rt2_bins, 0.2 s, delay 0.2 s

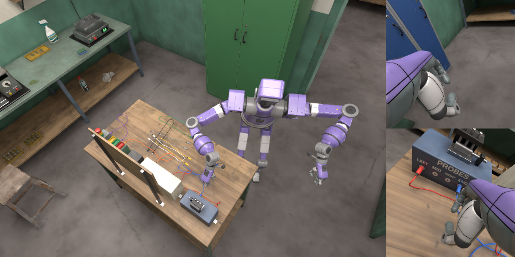R 525 -291 904, -10 20 -97, 84 -51 -19, 12, tips 17 28 107, 18 66 108, 7 44 74, -10 40 66. L 422 351 942, 10 -22 -97, -91 -42 0, 11, tips 17 -28 106, 18 -66 108, 7 -43 74, -10 -40 66. Base. Camera 1159 -169 2427, -56 -17 -81, -19 98 -8

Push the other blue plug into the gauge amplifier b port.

0 117 126 125 127 124 155 224 128 128 128 128 128 128 128 128 128 128 128 128 128 128 128 128 128 128 225 128 128 128 128 128 128 128 128 128 128 128 128 128 128 128
